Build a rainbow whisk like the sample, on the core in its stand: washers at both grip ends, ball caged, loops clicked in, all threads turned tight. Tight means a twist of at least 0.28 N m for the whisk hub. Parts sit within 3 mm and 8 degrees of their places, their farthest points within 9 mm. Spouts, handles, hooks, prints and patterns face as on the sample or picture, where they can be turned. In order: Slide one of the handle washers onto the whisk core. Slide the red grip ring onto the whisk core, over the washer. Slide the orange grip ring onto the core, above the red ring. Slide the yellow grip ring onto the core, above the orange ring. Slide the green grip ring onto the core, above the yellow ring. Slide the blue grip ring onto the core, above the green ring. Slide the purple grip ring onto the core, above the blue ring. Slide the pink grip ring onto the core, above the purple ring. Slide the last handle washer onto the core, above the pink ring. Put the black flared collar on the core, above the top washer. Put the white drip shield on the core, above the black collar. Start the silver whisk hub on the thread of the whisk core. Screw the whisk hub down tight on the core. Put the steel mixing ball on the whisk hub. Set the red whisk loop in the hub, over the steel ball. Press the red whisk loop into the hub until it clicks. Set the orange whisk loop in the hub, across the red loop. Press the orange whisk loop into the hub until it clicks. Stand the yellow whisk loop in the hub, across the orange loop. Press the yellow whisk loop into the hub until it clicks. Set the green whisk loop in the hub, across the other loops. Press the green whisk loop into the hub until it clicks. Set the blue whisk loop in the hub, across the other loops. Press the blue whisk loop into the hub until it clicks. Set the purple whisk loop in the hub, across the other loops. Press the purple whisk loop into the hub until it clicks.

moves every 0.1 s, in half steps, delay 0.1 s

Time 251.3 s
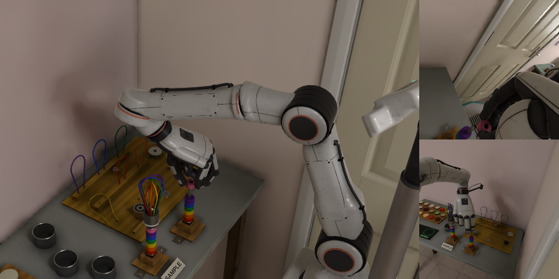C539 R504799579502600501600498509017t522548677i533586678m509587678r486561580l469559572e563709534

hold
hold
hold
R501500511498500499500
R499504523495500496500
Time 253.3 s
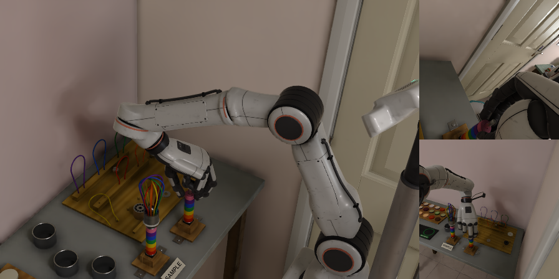C539 R504813583504600499600496509021t522546677i533588678m509589678r486561580l469559572e557712538

Rt500496500i500504500m500504500
Ri500502500m500503500r500500501l500500501
R503494500m500501500r500500504l500499502
R503484500r500499506l501497507
R503470500500500503500r500498505l501498505
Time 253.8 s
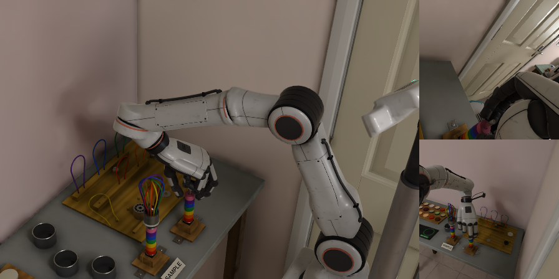C539 R504812582504600498600496509028t522542677i534591678m509592678r486561582l469559574e557712538

R503450500502500504500r500495506l501498507
R504438501502500504500m500499500r500496506l501499506
R503448500502500504500l501499505
R503466500r500500503
R503484500502500501500r500501502l500500501
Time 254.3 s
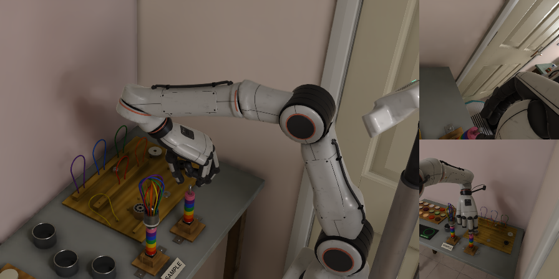C539 R504800583500600500600500509028t522542677i534591678m509591678r486556591l470555584e562709536

Rr500501502l500500501
R503500500500500500500
hold
hold
Rt499493502i499510503m499494495
Rt499475503i496529504m498477477
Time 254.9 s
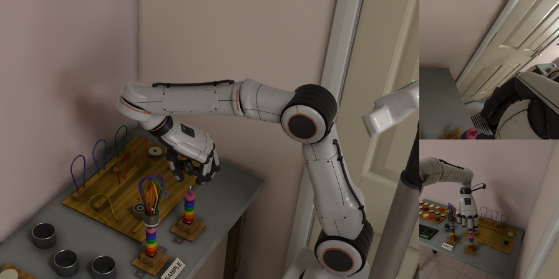C539 R504799583500600500600500509028t522542677i534591678m509591678r486557593l470555585e563709535

Rt500457501i495541501m499471452
Rt501453497i492541496m501483444
Rt501466495i492529494m502493458
Ri493515496
Rm500498491
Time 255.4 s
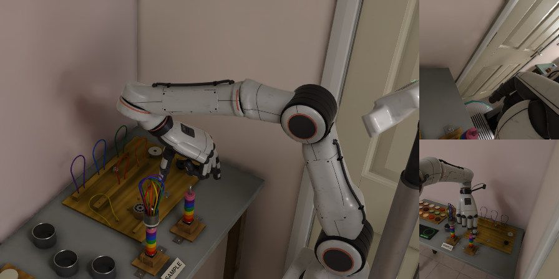C539 R504799583500600500600500509092t522490677i525643678m508562616r486557593l470555585e563709535

Ri499501500m500501494
hold
hold
R497502503t500509501i500497501
R495506506t500515502i500492502
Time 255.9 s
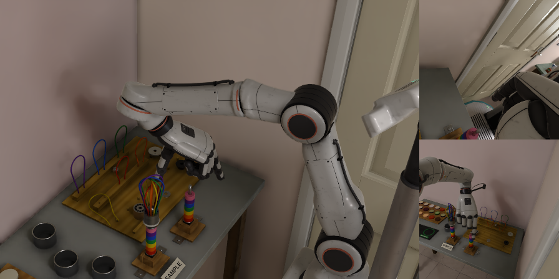C539 R504799583500600500600500509100t522484675i522648676m509562605r486557593l470555585e563709535

R492508509t500516501i500488501
R494510510t500513500i500490500
R492512512t500511500i500493499
R490514512t500513500i500492499
R486518517t500514500i500489500
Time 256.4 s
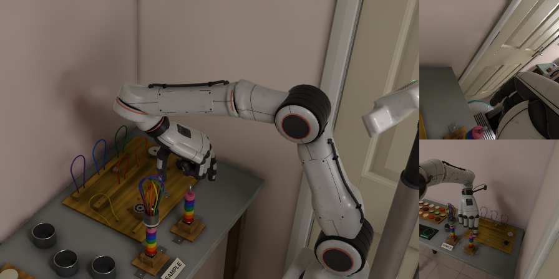C539 R501802585501600500600500509071t522505677i522633678m509562605r486557593l470555585e560710537

R482520521t500511499i500489500
R482526524t500509495i500488500
R481528526t500508489i500488495
R482528524499502502500t501509484i500488489
R482528524t500504490i502488480
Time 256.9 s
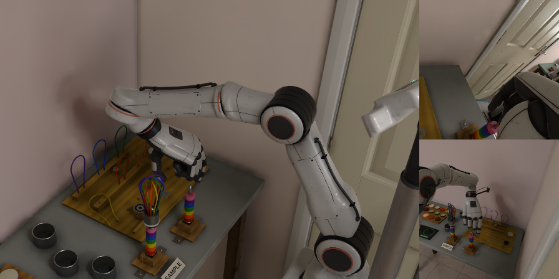C539 R496808591501600500600499509043t522524672i522614677m509562605r486557593l470555585e553715541

R482528524502500501500t501504490i502490484
R484530525t501508493i501490490
R485530524t502513495i501490498
R486532525t500503497i500499499m500500499l501500499
R488532524t499495500i500499500m500500501l501500500
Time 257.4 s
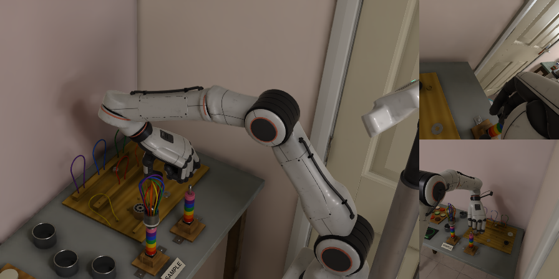C539 R491817597501600500600499508021t524536655i524595656m509562605r486557593l470555585e545721546

R489532525t500498500i500497500m500500501
R490534523t501505500
R490536523
R492534525t500502499
R495534525t500504499i501495498m500500497r500500498l500500498
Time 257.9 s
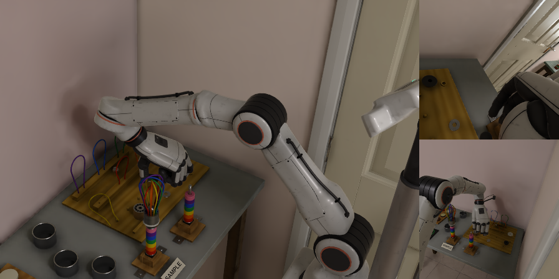C539 R487827604501600499600499508016t524539655i524592657m509562606r486557594l470555585e540727551

R497536521t500500501i500499500m500500499r499500500l499500500
R499536520t500500501i500499499l500500501
R500534521t500501501i499502501m500500502r500500501l500500501
R502534520
R504528517
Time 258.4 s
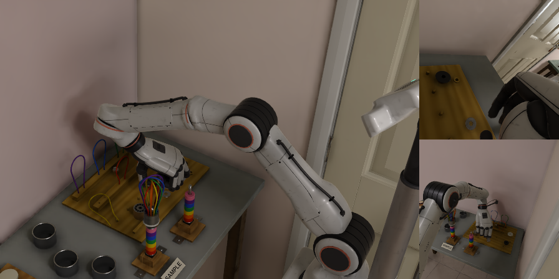C539 R486837610501600499600499508014t524541655i525590656m509561605r486557593l469555585e536733556

R505524512
R505516510
R503512505
R503510505
R503510505
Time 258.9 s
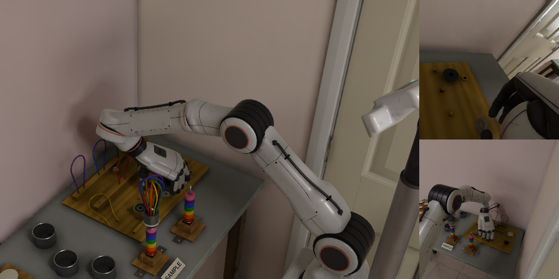C539 R486843614500600500600500508013t524542655i524591657m509561605r486557593l469555585e534736558

hold
hold
hold
hold
R507504501
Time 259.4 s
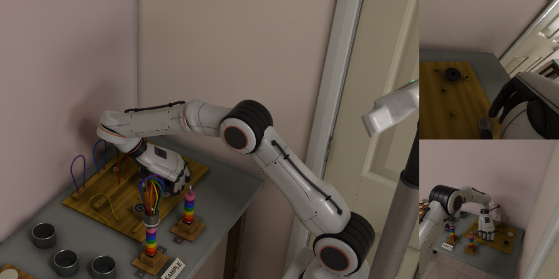C539 R486845614500600500600500508013t524542655i524591657m509561605r486557593l469555585e534737558

R513510503
R510512503
R504512501
R503510500
R503508500
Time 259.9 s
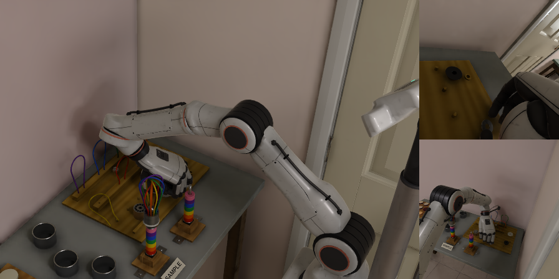C539 R488848615500600500600500508013t524542655i524591657m509561605r486557593l469555585e534737559

R501506498
R501504498
R501504498
Rt500503499i500498500
Rt500505499i500495500
hold
Rt500503500i500496501
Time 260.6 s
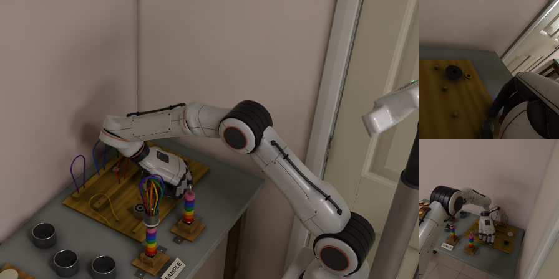C539 R488849615500600500600500508010t524545654i525589656m509561605r486557593l469555585e534738559

Rt500499500i500500501
Rm500500497r500501498l501500498
Rt500500499i500499500m500500496r500501497l501501497
R500500500m500500496r500501496l501501497
R500498500m500500497l500500498
Rt500501500i500499500l500500498
